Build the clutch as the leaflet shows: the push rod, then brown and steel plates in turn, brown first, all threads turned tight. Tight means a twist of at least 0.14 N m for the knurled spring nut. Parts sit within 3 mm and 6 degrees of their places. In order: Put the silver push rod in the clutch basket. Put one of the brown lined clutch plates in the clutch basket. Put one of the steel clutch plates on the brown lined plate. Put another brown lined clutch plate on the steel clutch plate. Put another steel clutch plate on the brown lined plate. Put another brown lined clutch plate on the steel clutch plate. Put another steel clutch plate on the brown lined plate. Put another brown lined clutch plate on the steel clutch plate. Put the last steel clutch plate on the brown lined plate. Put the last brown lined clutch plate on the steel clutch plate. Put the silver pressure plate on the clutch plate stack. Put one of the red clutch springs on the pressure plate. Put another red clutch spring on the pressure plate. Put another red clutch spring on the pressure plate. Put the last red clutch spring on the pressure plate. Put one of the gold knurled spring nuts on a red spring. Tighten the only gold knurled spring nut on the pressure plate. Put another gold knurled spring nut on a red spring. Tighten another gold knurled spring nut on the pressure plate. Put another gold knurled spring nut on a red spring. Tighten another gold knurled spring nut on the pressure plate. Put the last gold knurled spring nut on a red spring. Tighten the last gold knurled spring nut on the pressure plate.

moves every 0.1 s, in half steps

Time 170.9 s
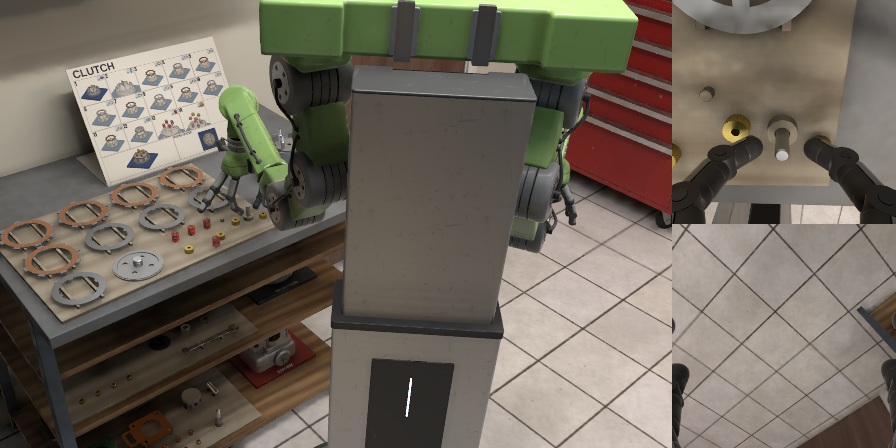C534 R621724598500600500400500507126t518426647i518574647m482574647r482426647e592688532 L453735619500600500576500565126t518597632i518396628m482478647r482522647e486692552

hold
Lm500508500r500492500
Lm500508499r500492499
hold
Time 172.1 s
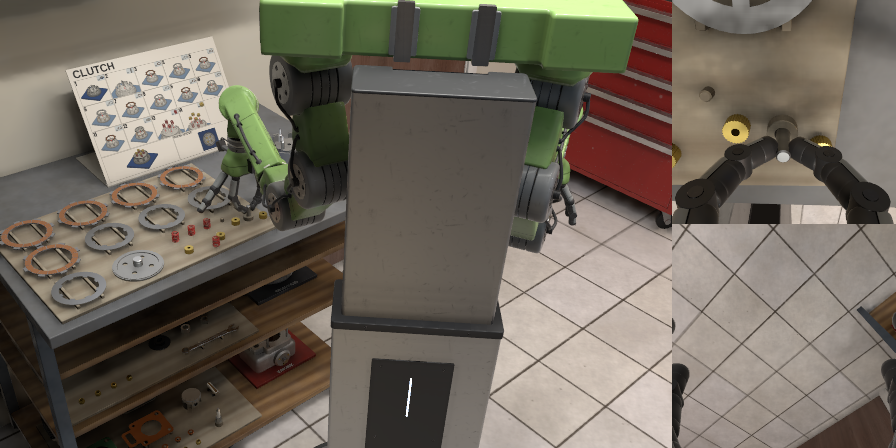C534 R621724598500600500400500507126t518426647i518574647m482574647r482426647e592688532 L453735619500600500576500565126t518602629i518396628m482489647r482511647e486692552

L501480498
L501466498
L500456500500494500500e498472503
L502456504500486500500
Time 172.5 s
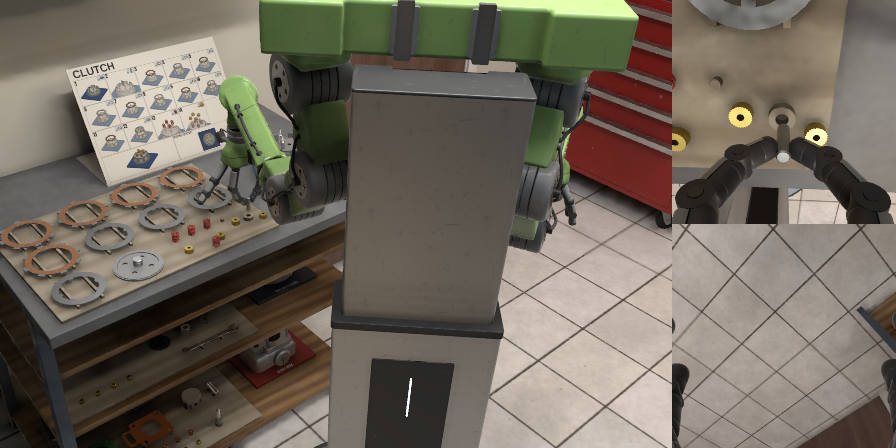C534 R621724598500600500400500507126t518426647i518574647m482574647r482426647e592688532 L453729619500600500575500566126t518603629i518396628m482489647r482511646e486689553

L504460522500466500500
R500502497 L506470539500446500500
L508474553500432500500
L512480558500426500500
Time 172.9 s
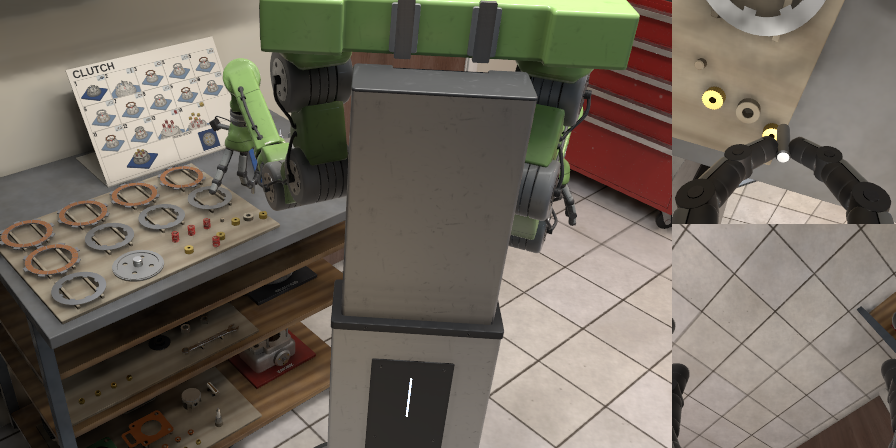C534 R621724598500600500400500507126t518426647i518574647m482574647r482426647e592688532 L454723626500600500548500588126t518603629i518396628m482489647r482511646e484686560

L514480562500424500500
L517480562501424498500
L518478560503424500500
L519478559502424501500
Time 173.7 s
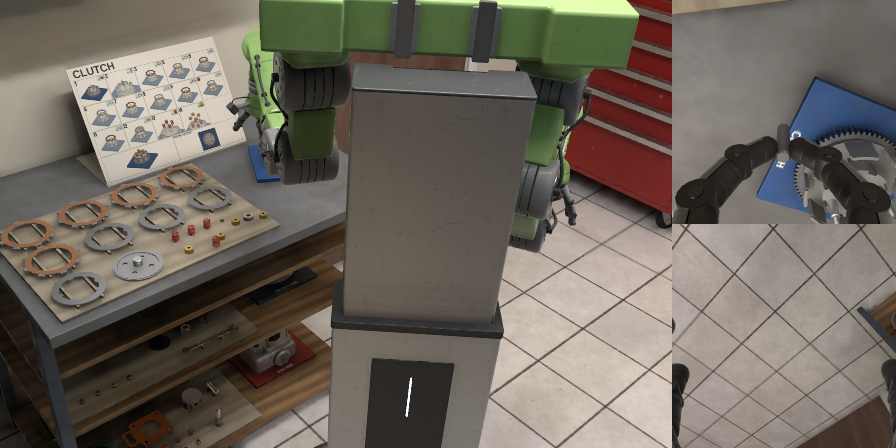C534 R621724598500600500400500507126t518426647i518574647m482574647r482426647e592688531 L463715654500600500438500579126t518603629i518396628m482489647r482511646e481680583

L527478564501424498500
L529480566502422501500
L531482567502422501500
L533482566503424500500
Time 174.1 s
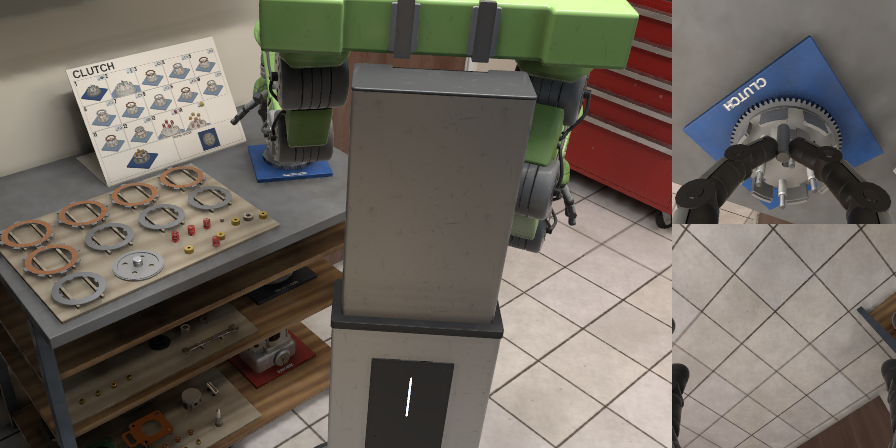C534 R621724598500600500400500507126t518426647i518574647m482574647r482426647e592688531 L469711668500600499406500535126t518603629i518396628m482489647r482511646e482676596

L532486565503426500500
L530488564503428500500
L525492558503438500500
L520496547503450500500
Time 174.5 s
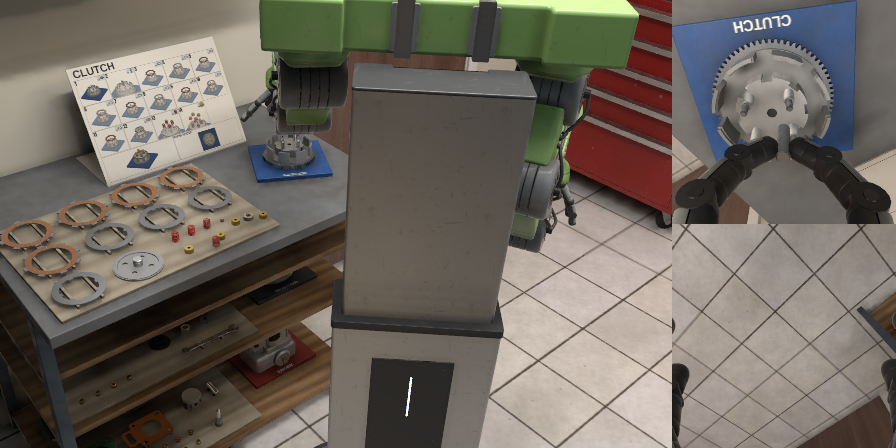C534 R621724598500600500400500507126t518426647i518574647m482574647r482426647e591688531 L475710681500600499401500488126t518603629i518396628m482489647r482511646e484670607

L513504529503466500500
L508510516503480500500
L502510504
L500502500502498501500
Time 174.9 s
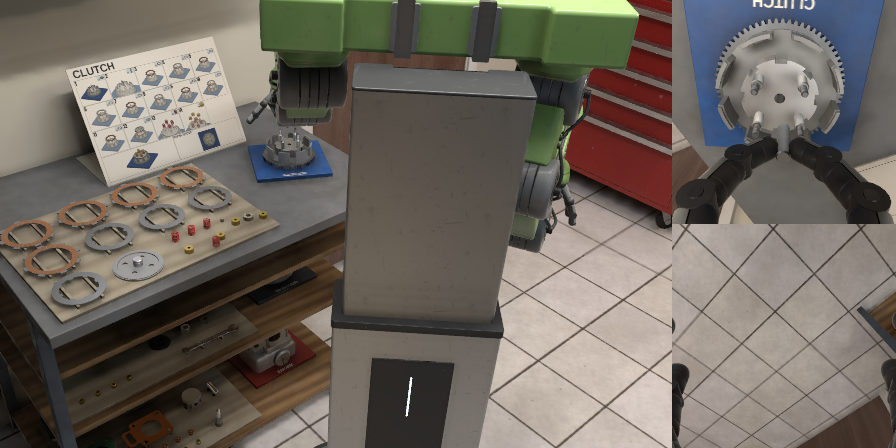C534 R621724598500600500400500507126t518426647i518574647m482574647r482426647e591688531 L477711684500600500403500476126t518603629i518396628m482489647r482511646e485666610

hold
hold
L504508491513500502500e504544481
L508520486522500504500
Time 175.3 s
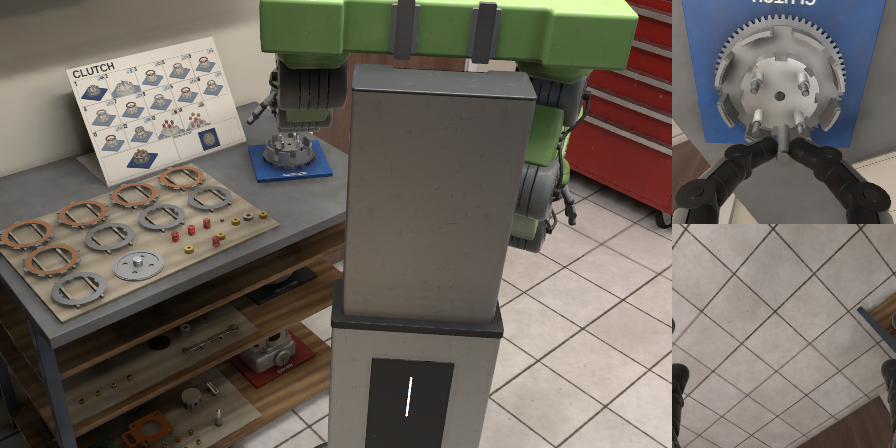C534 R621725598500600500400500507126t518426647i518574647m482574647r482426647e591688531 L477713684499600505403500475126t518603629i518396628m482489647r482511646e485669608

L509534481522500504500
L507534488518500503500
L506538492510500503500
L502530497
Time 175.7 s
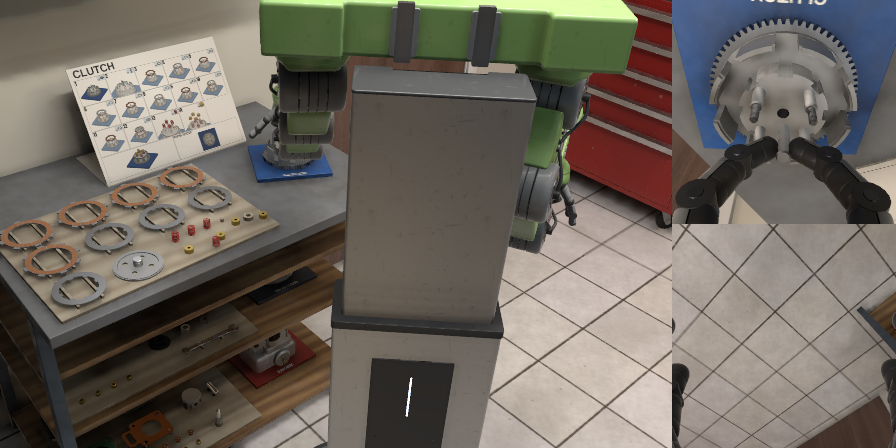C534 R621724598500600500400500507126t518426647i518574647m482574647r482426647e592688531 L478719682497599515403501475126t518603629i518396628m482489647r482511646e487681600

L501522498
L501520496
L500514497
L500506497
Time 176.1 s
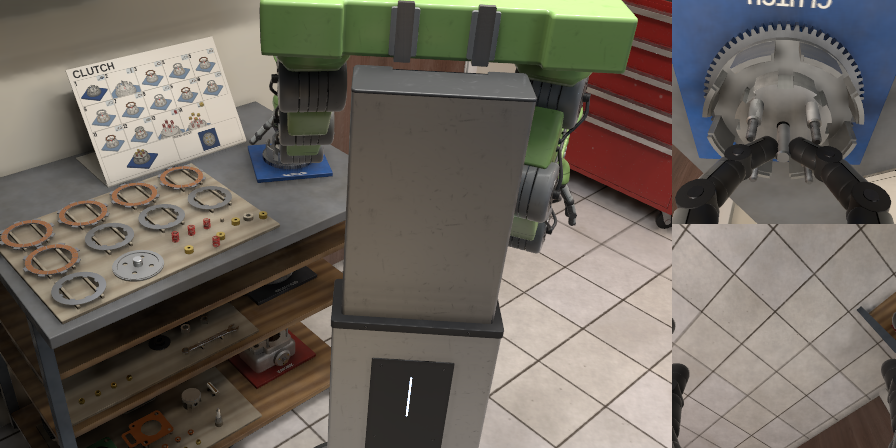C534 R621724598500600500400500507126t518426647i518574647m482574647r482426647e592688531 L478724683497599516403501475126t518603629i518396628m482489647r482511646e487682598

L501502498
hold
L501500496
hold
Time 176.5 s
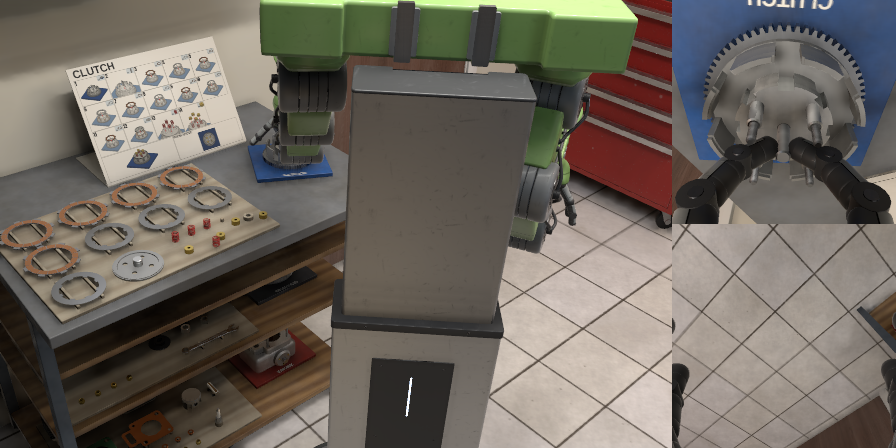C534 R621724598500600500400500507126t518426647i518574647m482574647r482426647e592688531 L478724682497599516403501475126t518603629i518396628m482489647r482511646e487683598

L500500497497500500500
L500498497496500499500
L500498500492500497500
L499498502488500496500
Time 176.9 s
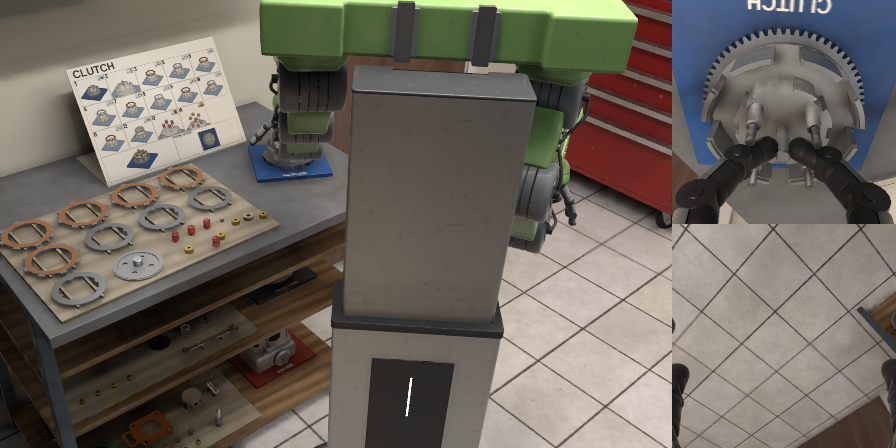C534 R621724598500600500400500507126t518426647i518574647m482574647r482426647e592688531 L478724682498599512403501475126t518603629i518396628m482489647r482511646e487681600

L498498506484500495500
L498498506481500496500
L498498503487500498500
hold
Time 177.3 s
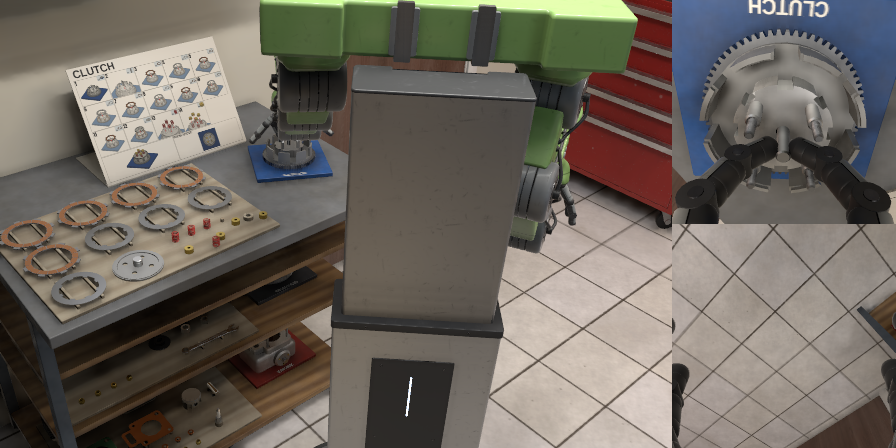C534 R621724598500600500400500507126t518426647i518574647m482574647r482426647e592688531 L478725683500600501403500475126t518603629i518396628m482489647r482511646e486673607

L501496496
hold
hold
hold
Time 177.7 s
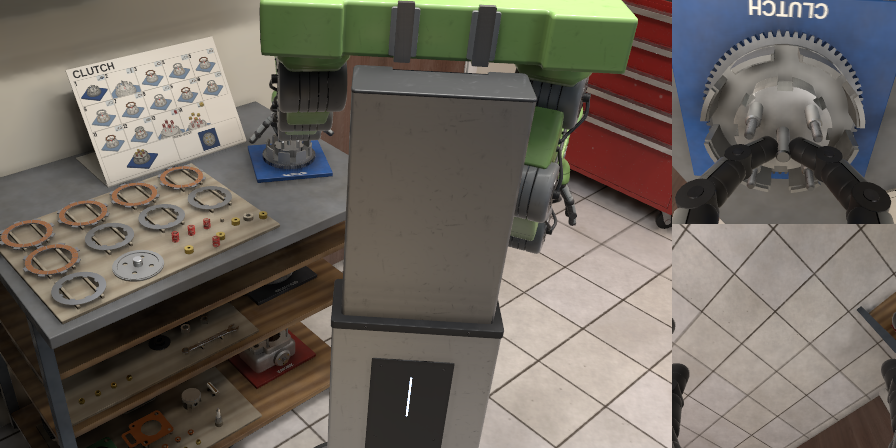C534 R621724598500600500400500507126t518426647i518574647m482574647r482426647e592688531 L478724683500600501403500475126t518603629i518396628m482489647r482511646e486673606

hold
L501506498
L501512498
L500514497
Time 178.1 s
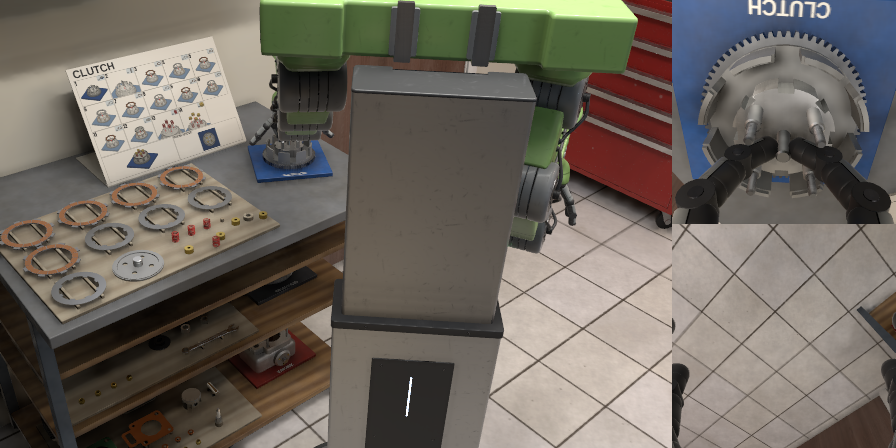C534 R621724598500600500400500507126t518426647i518574647m482574647r482426647e592688531 L478726683500600501403500475126t518603629i518396628m482489647r482511646e486673606

L500512497
L500508497
hold
hold
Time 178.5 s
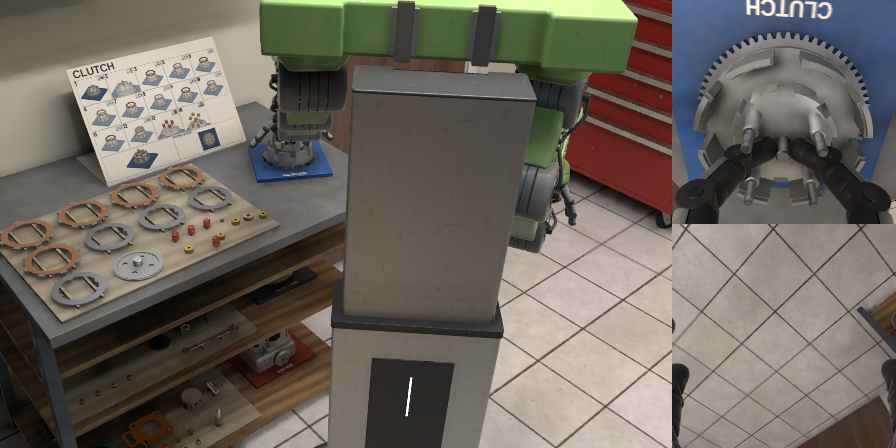C534 R621724598500600500400500507126t518426647i518574647m482574647r482426647e592688531 L478728683500600501403500475126t518603629i518396628m482489647r482511646e486674606

Lt500501499m500493500r500507500
hold
Lm500486504r500514504
Lm500486503r500514503
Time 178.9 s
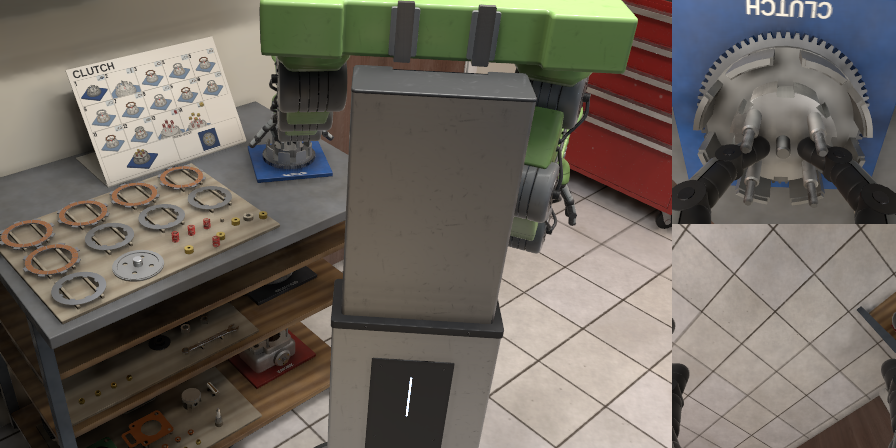C534 R621724598500600500400500507126t518426647i518574647m482574647r482426647e592688531 L478728683500600501403500475126t518604628i518396628m482483647r482517647e486674606

Lm500486503r500514503
Lm500486502r500514502
Lm500486502r500514502
Lt500499501m500485501r500515501
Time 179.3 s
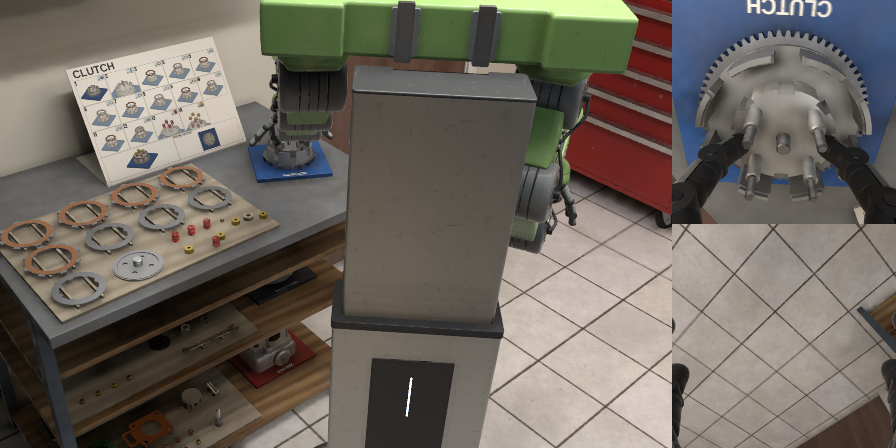C534 R621724598500600500400500507126t518426647i518574647m482574647r482426647e592688532 L478727684500600502403500475126t518604628i518396628m482470650r482531650e486673606

L501504496498500499500m500485501r500515501
Lt500498501m500485500r500515500
Lm500485499r500515499
Lm500485498r500515498
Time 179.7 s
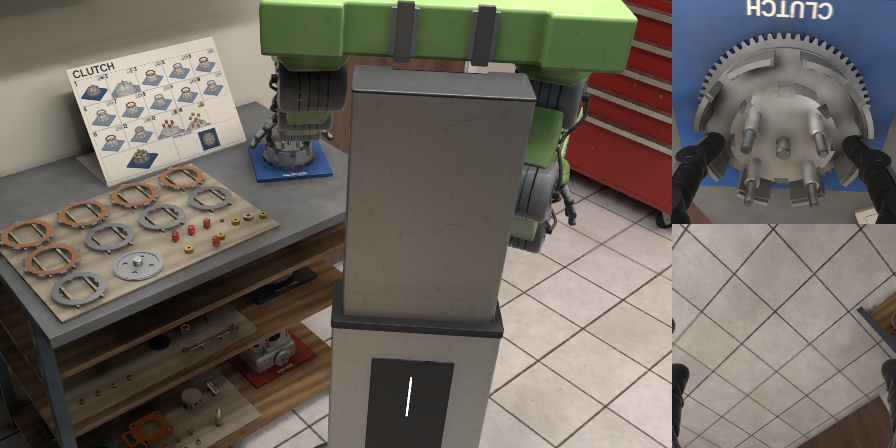C534 R621724598500600500400500507126t518426647i518574647m482574647r482426647e592688531 L478728683500600501403501475126t518602629i518396628m482450650r482551650e486673606

Lt500498501m500485497r500515497
L500498497m500488497r500513497
L500490497t500498501m500491498r500515496
L500472497t500498501r500514495
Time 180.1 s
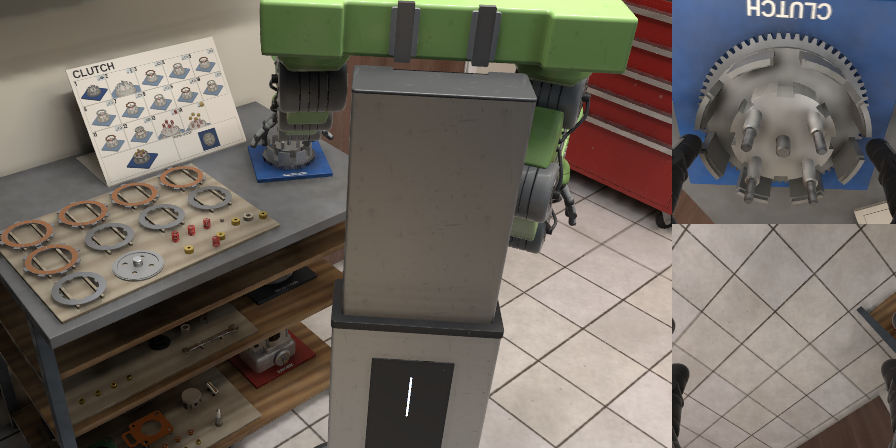C534 R621724598500600500400500507126t518426647i518574647m482574647r482426647e592688531 L478727683500600501403500475126t518600630i518396628m482437648r482565647e486673606

L500454497m500496500r500507499
L500448497m500497500r500501501
L490444493500502503500m500497500
L473438486499504502500m500496500r500500501
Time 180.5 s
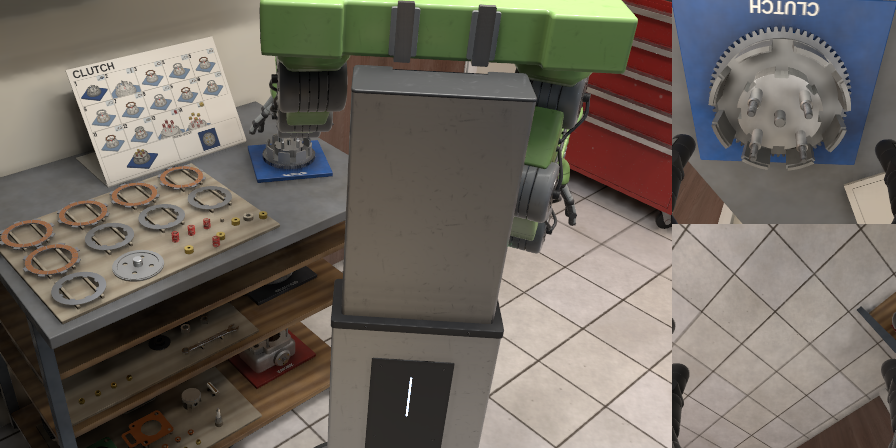C534 R621724598500600500400500507126t518426647i518574647m482574647r482426647e592688531 L477717683500600501403500476126t518598631i518396628m482432647r482571647e486672607

L447446474500506500500r500502500
L419460461498508499500m500496499r500503499
L402480451498512499500m500496499r500503500
L395488451498512499500r500502500
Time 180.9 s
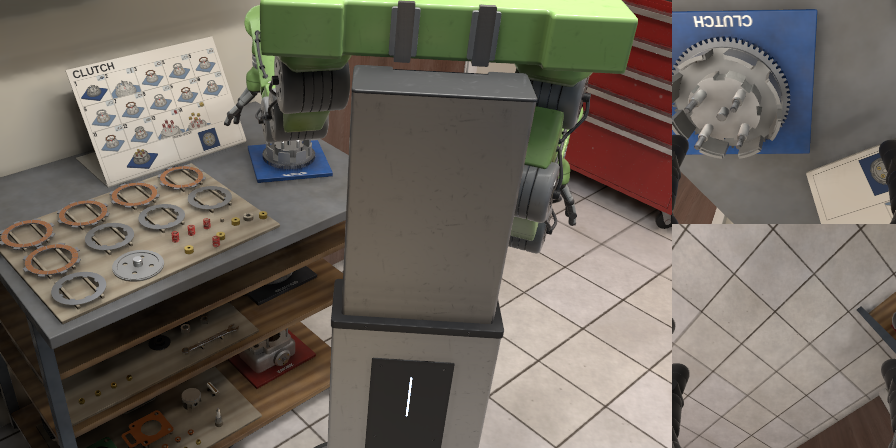C534 R621724598500600500400500507126t518426647i518574647m482574647r482426647e592688531 L460709675500600502401501483126t518598631i518396628m482427647r482575646e479673604

L395498451499510502500
L396502452499510502500
L398506450499512502500
L398510450497512500500
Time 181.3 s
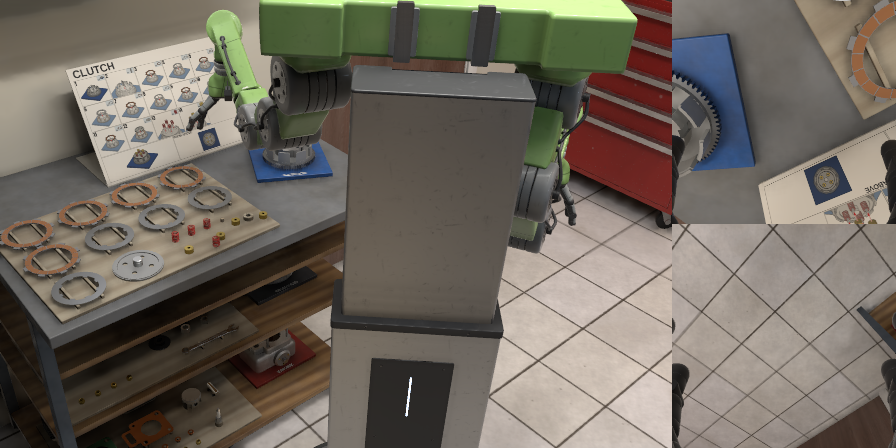C534 R621724598500600500400500507126t518426647i518574647m482574647r482426647e592688532 L438710666500600501400500491126t518598631i518396628m482425646r482575646e468674599

L399516451499510502500
L401522453499510502500
L404530455500510500500
L412540458500510500500
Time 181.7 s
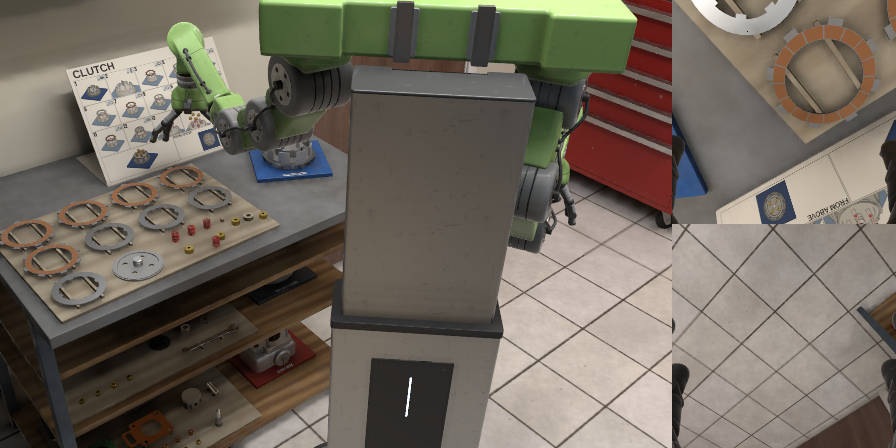C534 R621724598500600500400500507126t518426647i518574647m482574647r482426647e592688532 L418716657501600500400501498126t518598631i518396628m482425646r482575646e459674595

L429552465500510503500
L450556476500508503500
L473552486500506503500
L490540493
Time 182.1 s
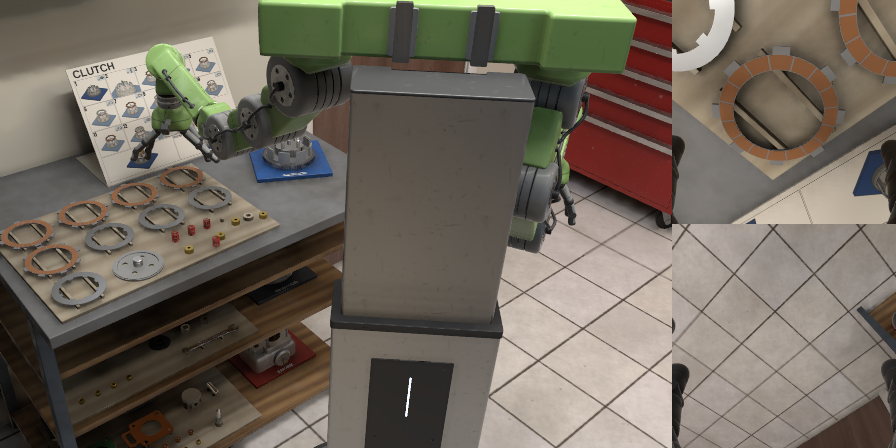C534 R621724598500600500400500507126t518426647i518574647m482574647r482426647e592688532 L408726653501600500400501503126t518598631i518396628m482425646r482575646e454675592

L500526497502502501500
hold
hold
L502498497
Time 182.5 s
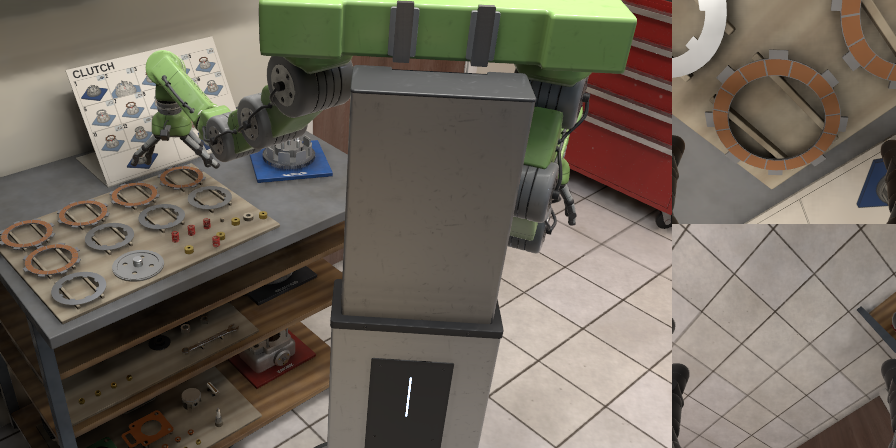C534 R621724598500600500400500507126t518426647i518574647m482574647r482426647e592688532 L408729653500600500400500504126t518598631i518396628m482425646r482575646e454676591

hold
L506506499
L509518501500502500500
L510528503
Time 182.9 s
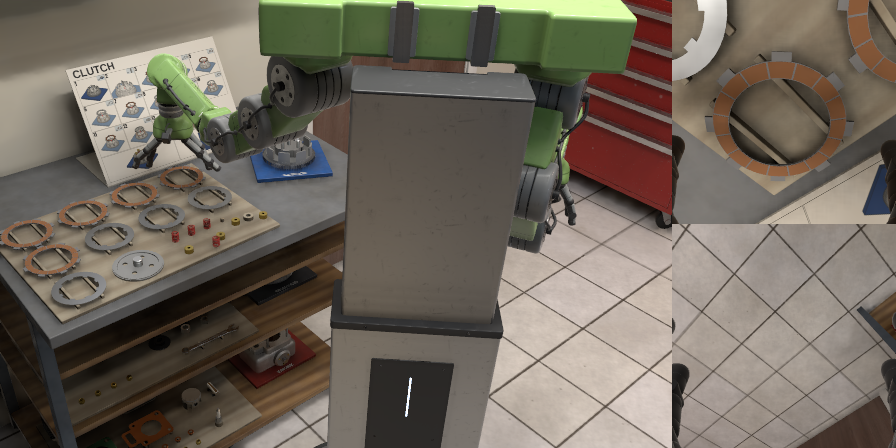C534 R621724598500600500400500507126t518426647i518574647m482574647r482426647e592688532 L409731653500600500400500505126t518598631i518396628m482425646r482575646e454677591

L509530501500502500500
L506530499
L503524500
L501520498
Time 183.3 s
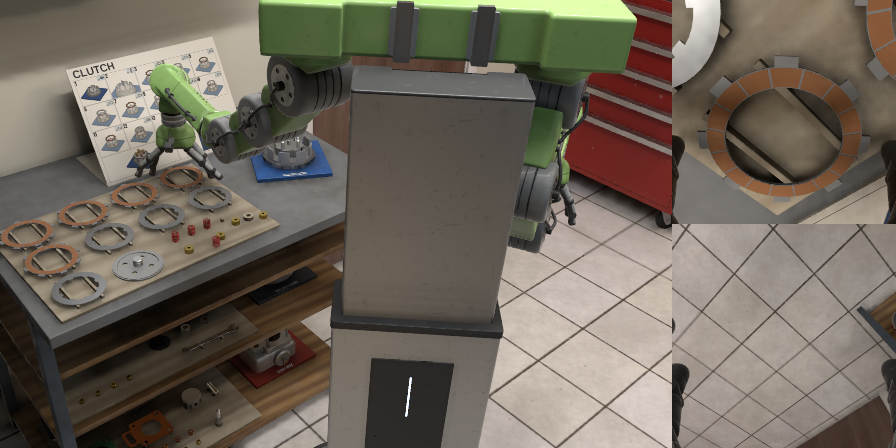C534 R621724598500600500400500507126t518426647i518574647m482574647r482426647e592688532 L410738653500600500400500506126t518598631i518396628m482425646r482575646e455677591

L502518497
L501512498
hold
hold
hold
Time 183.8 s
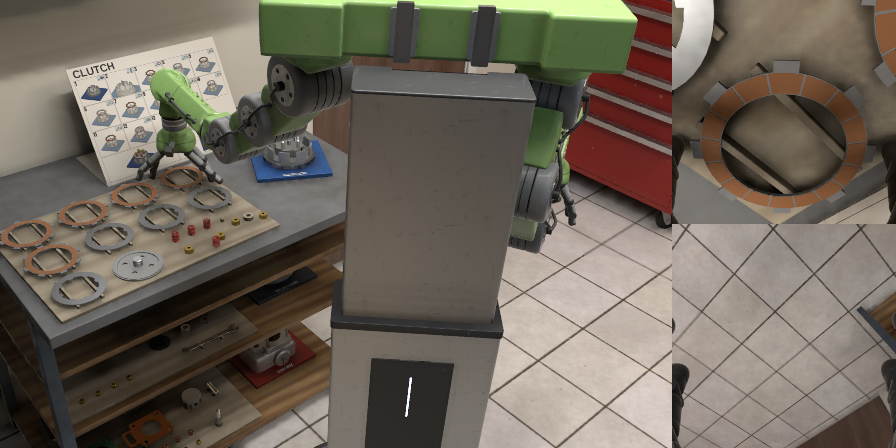C534 R621724598500600500400500507126t518426647i518574647m482574647r482426647e592688532 L410740653500600500400500506126t518598631i518396628m482425646r482575646e455677591

Lr500500499
Lr500499499
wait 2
L502496497r500500501
L502494497r500495503
Lr500496503
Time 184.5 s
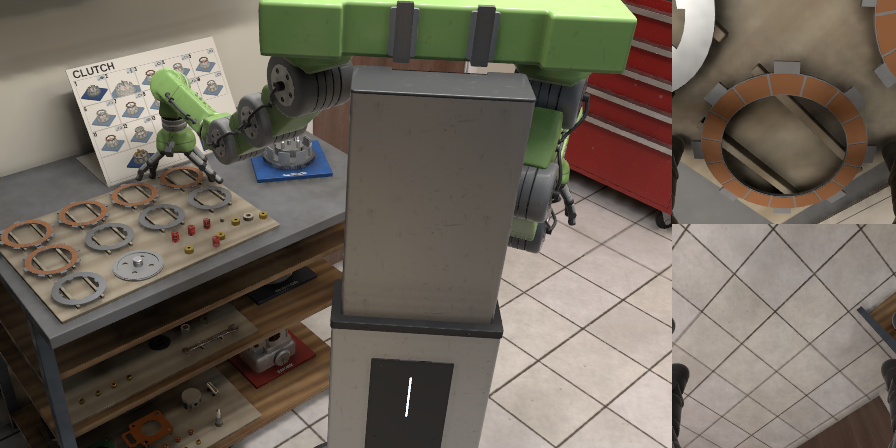C534 R621724598500600500400500507126t518426647i518574647m482574647r482426647e592688532 L410740653500600500400500506126t518598631i518396628m482425646r482575646e455678591

Lr500500501
Lr500503499
Lr500505498
Lr500505497
Lm500501499r500503497
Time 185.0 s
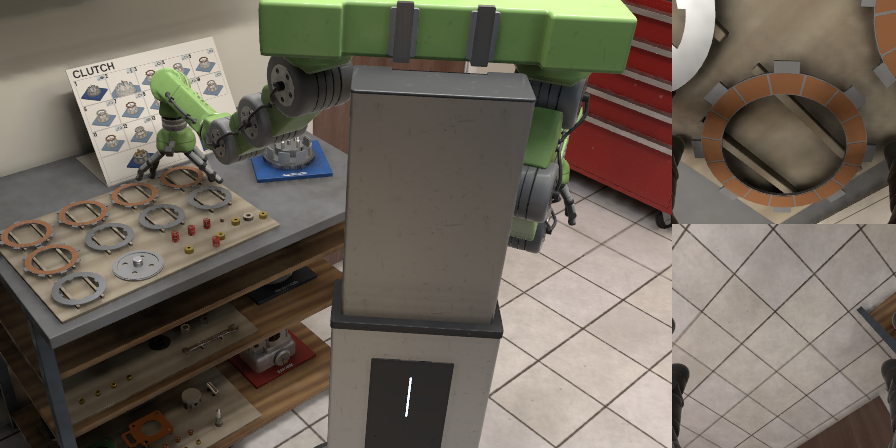C534 R621724598500600500400500507126t518426647i518574647m482574647r482426647e592688532 L410740653500600500400500506126t518598631i518396628m482425646r482577645e455678591

Lr500500499
Lm500501499r500497500
Lm500504500r500494501
Lm500505501r500494502
Lm500506501r500494501
Lm500506501r500494501
hold
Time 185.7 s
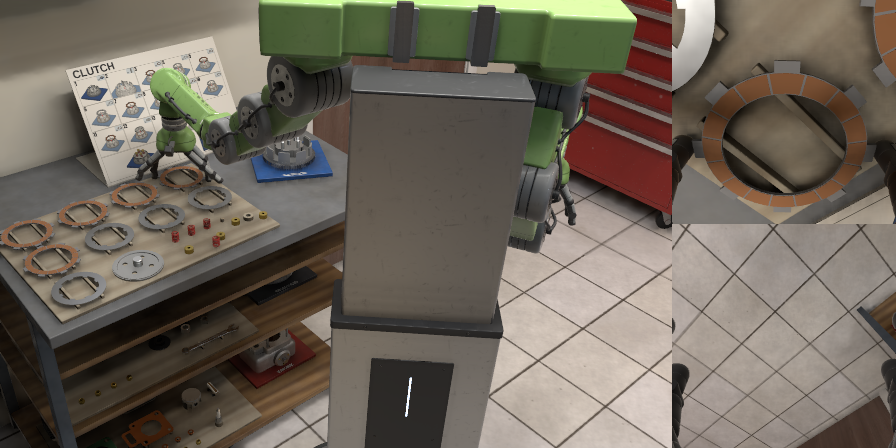C534 R621724598500600500400500507126t518426647i518574647m482574647r482426647e592688532 L410740653500600500400500506126t518598631i518396628m482433646r482568646e455678591

Lm500505500r500495500
Lm500505500r500494500
Lm500506500r500492501
Lm500509501r500489502
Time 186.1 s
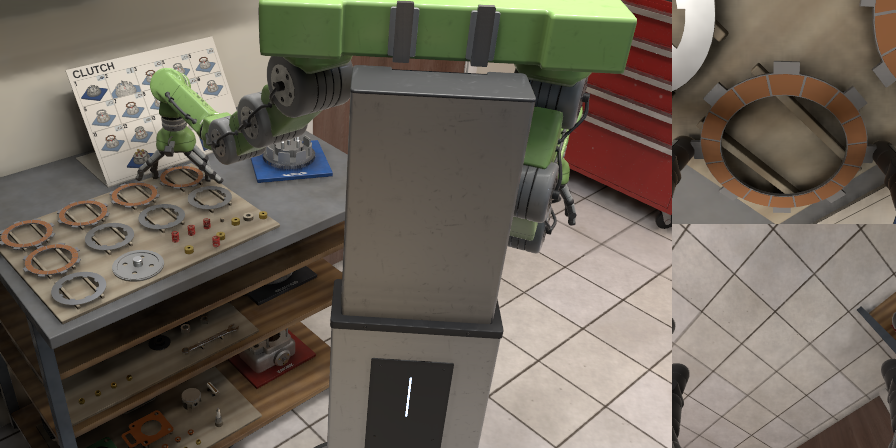C534 R621724598500600500400500507126t518426647i518574647m482574647r482426647e592688532 L410740653500600500400500506126t518598631i518396628m482434645r482567645e455678591

Lm500512502r500485503
Lm500514503
hold
L502496497
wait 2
L502480497
L502462497
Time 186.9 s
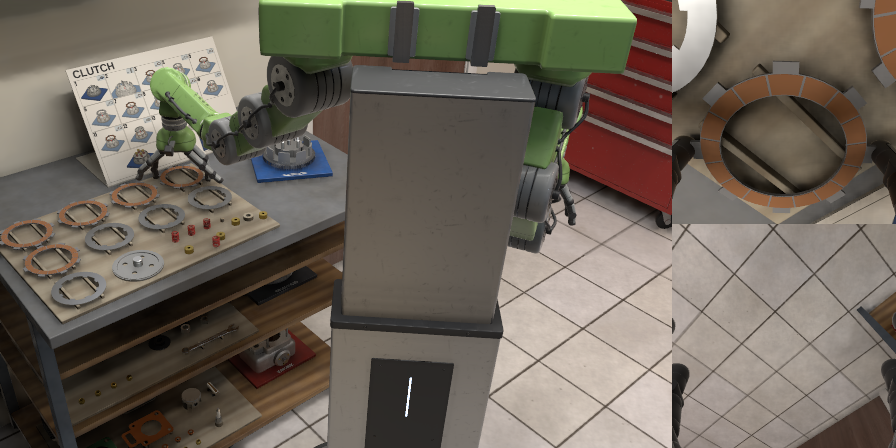C534 R621724598500600500400500507126t518426647i518574647m482574647r482426647e592688532 L410739653500600500400500506126t518598631i518396628m482434646r482566646e455678590

L501448498
L506444499500498500500
L518428506500496500500
L535418513500492500500
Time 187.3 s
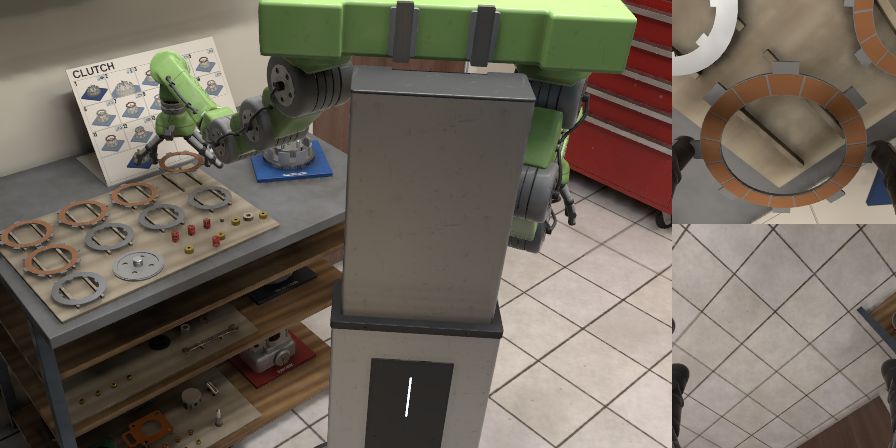C534 R621724598500600500400500507126t518426647i518574647m482574647r482426647e592688532 L410729653500600501400500505126t518598631i518396628m482434646r482566646e456677591

L557420524498490499500
L578432532498490499500
L592448540498490499500
L598462542498490499500
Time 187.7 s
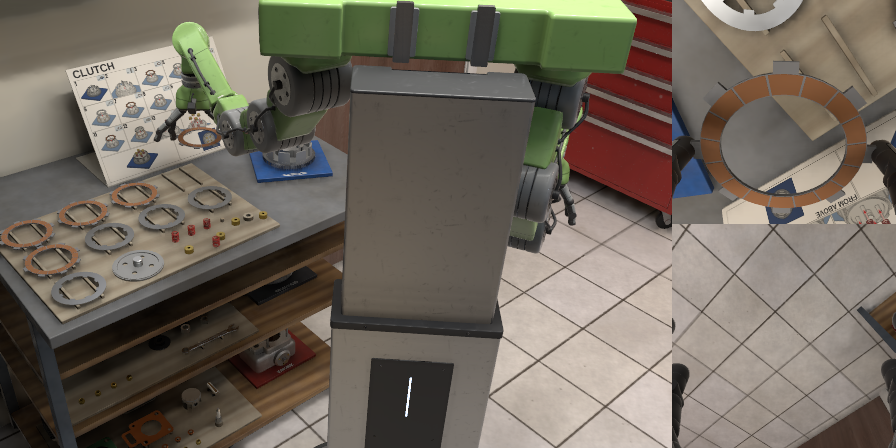C534 R621724598500600500400500507126t518426647i518574647m482574647r482426647e592688532 L425714660500600501400500497126t518598631i518396628m482434646r482566646e461675595

L600470543498490499500
L603476542500490500500
L603482542500490500500
L603488542500490500500
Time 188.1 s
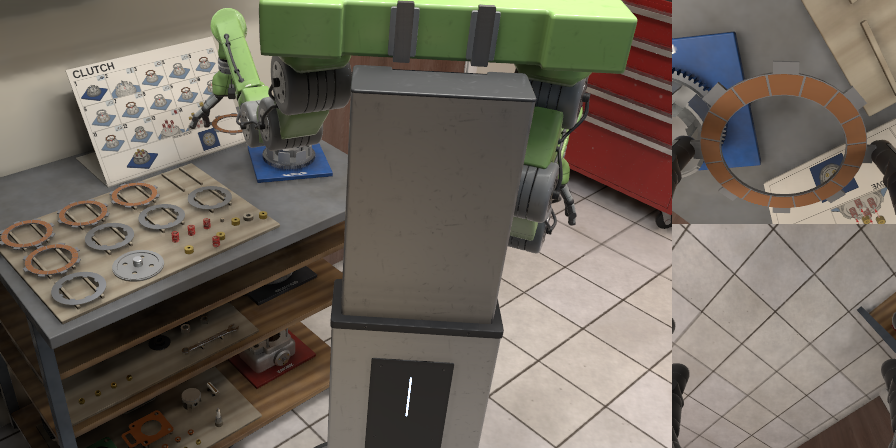C534 R621724598500600500400500507126t518426647i518574647m482574647r482426647e592688532 L446709669499600500401499490126t518598631i518396628m482434646r482566646e471673601

L601492544498490499500e546480529
L601496544501490498500e545480530
L598502542501490498500e546484526
L592514537501490498500
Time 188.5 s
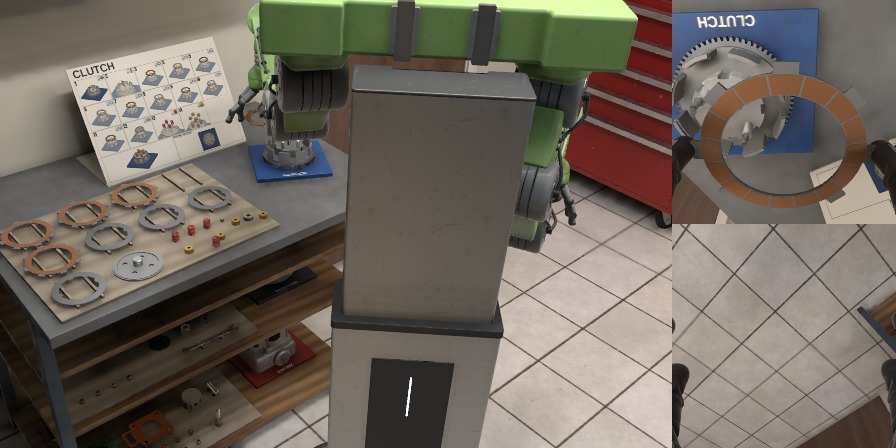C534 R621724598500600500400500507126t518426647i518574647m482574647r482426647e592688531 L464708677500600500401500483126t518598631i518396628m482434646r482566646e480669606

L572522530501492498500
L552534520503494500500
L527536510
L509530501
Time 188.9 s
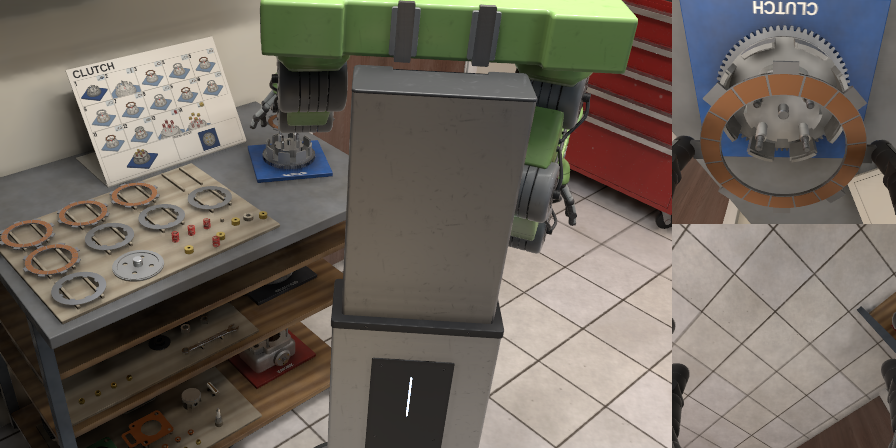C534 R621724598500600500400500507126t518426647i518574647m482574647r482426647e592688531 L478714684500600500402500478126t518598631i518396628m482434646r482566646e486669609

L500516497
hold
hold
hold
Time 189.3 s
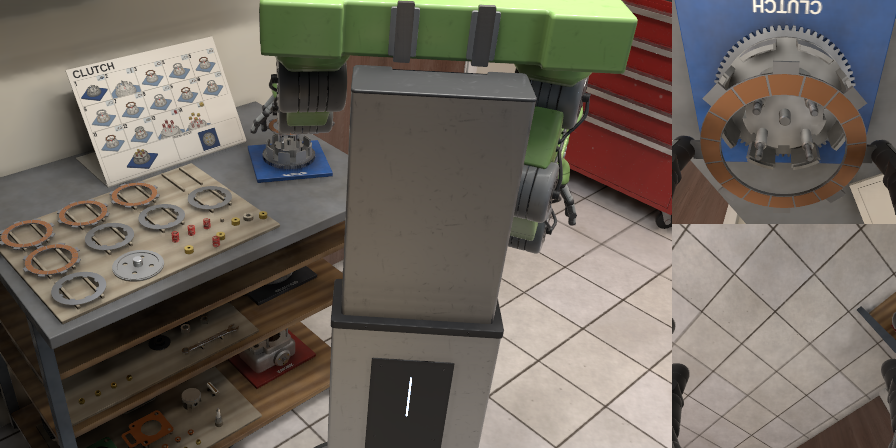C534 R621724598500600500400500507126t518426647i518574647m482574647r482426647e592688531 L478717684500600500403500478126t518598631i518396628m482434646r482566646e486670608

hold
hold
hold
L498498496
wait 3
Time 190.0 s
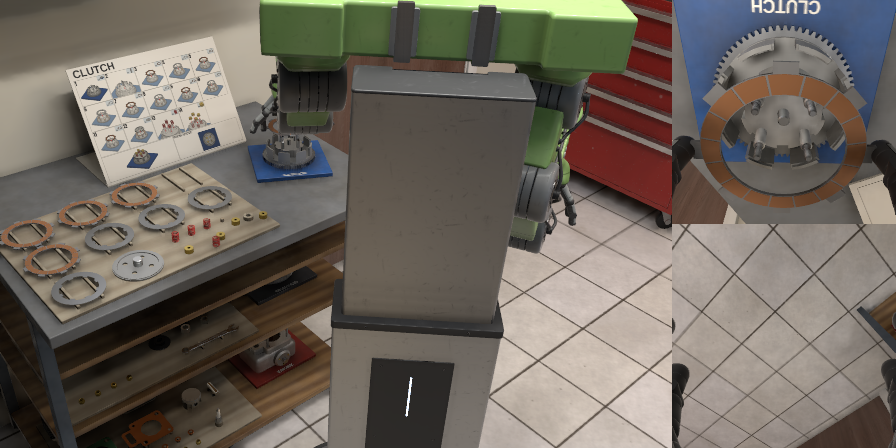C534 R621724598500600500400500507126t518426647i518574647m482574647r482426647e592688531 L478717684500600500402500478126t518598631i518396628m482434646r482566646e486670608

L500516497
L500534497
L501544496
L500542497
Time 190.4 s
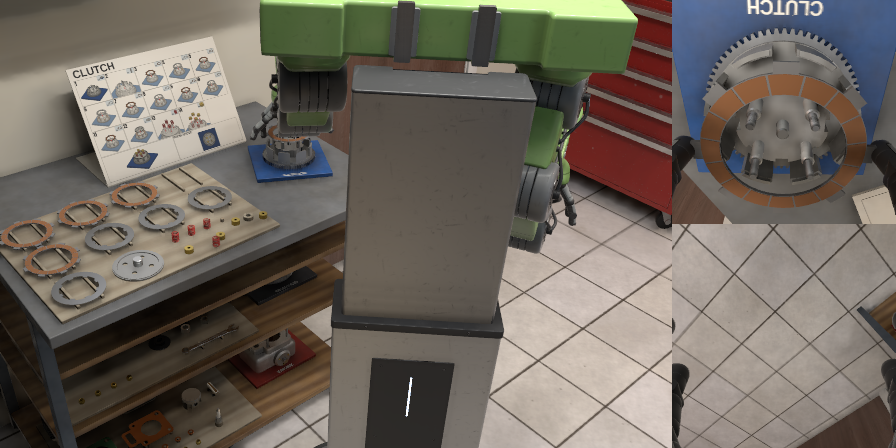C534 R621724598500600500400500507126t518426647i518574647m482574647r482426647e592688531 L478722684500600500402500478126t518598631i518396628m482434646r482566646e486672607

L501538496503498500500
L501532496
L501526498
L501526498
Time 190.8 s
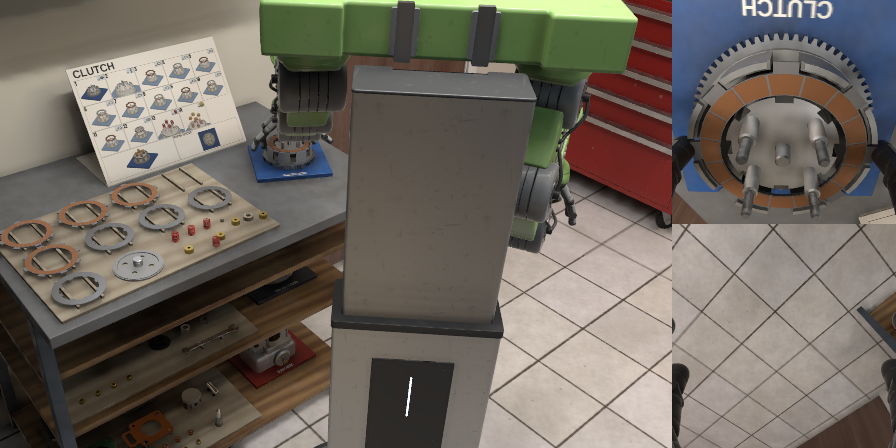C534 R621724598500600500400500507126t518426647i518574647m482574647r482426647e592688531 L478731683500600501403500477126t518598631i518396628m482434646r482566646e486673606

L500524497
L500520497
L500512497
hold
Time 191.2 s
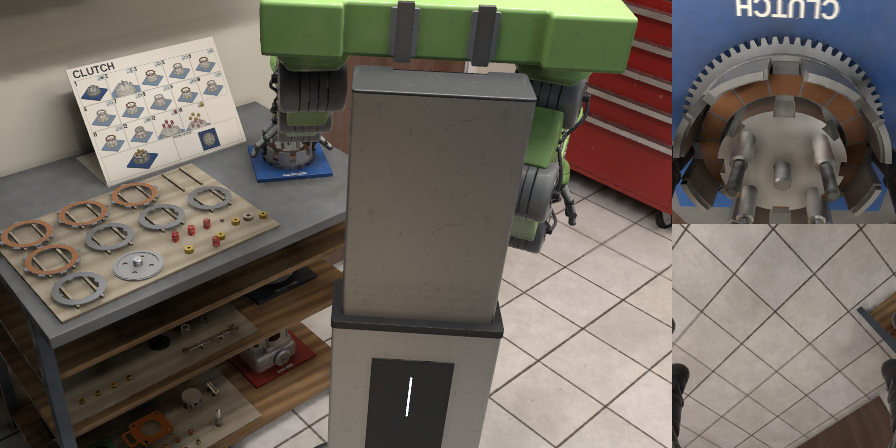C534 R621724598500600500400500507126t518426647i518574647m482574647r482426647e592688531 L478735684500600501403500477126t518598631i518396628m482434645r482566646e486674606

hold
hold
Lm500499501r500501501
Lm500502502r500498502
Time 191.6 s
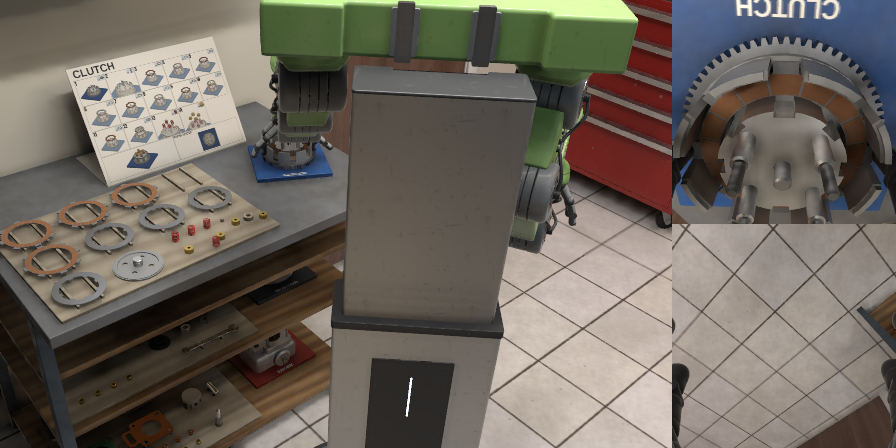C534 R621724598500600500400500507126t518426647i518574647m482574647r482426647e592688532 L478735684500600502403501477126t518598631i518396628m482433646r482567646e486674606

Lm500505503r500495503
Lm500505503r500495503
Lm500505503r500495503
Lm500504503r500496503
Lm500501502r500499502
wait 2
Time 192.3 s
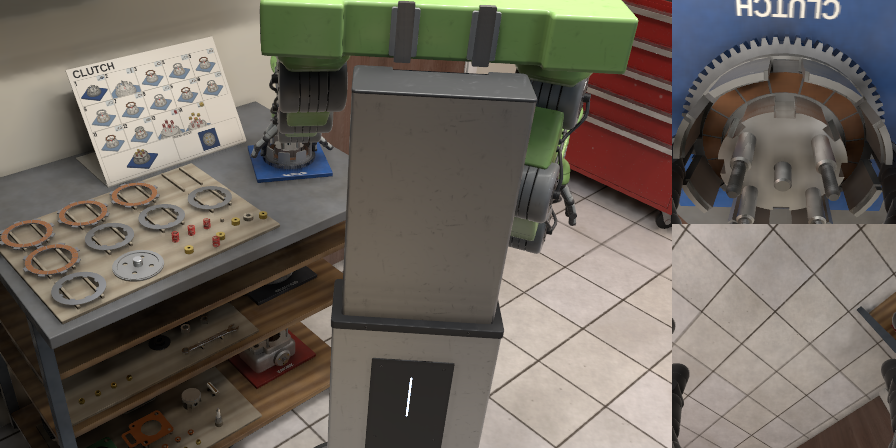C534 R621724598500600500400500507126t518426647i518574647m482574647r482426647e592688532 L478735684500600502403500477126t518598631i518396628m482431648r482569649e486674606

hold
Lm500495499r500505499
Lm500494498r500506498
Lm500493498r500507498
Lm500492497r500508497
Lm500494498
